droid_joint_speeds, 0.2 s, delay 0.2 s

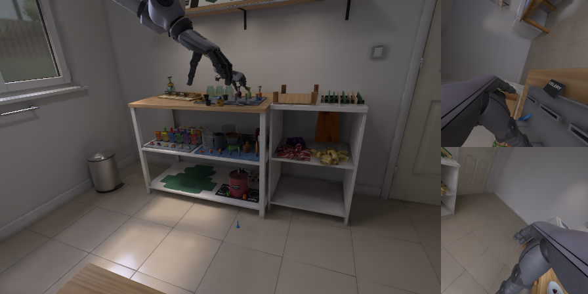R joints -42 67 107 27 -23 42, 354 -517 1130, 0 0 -100, 100 0 0, 96, tips 15 -12 123, 26 105 124, 5 106 125, -16 106 122, -40 102 103. L joints -29 30 89 76 -7 -89, 312 448 961, 43 34 -84, -79 59 -17, 71, tips 15 12 123, 26 -103 125, 5 -44 74, -11 -40 66, -27 -37 60. Torso joints 783. Base. Camera 549 -1194 1206, -23 90 -37, 97 22 -6

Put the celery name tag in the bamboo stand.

[0.02, -0.02, 0.01, 0.02, -0.02, -0.03, 0.00, 0.000, 0.000, 0.000, 0.000, 0.000, 0.000, 0.000, 0.000, 0.000, 0.000, 0.000, 0.000, 0.000, 0.000, 0.000, 0.19, -0.67, -0.24, -0.17, 0.85, -0.93, 0.26, 0.000, 0.000, 0.000, 0.000, 0.000, 0.000, 0.000, 0.000, 0.000, 0.000, 0.000, 0.000, 0.000, 0.000, 0.000, 0.000, 0.000, 0.000, 0.00]
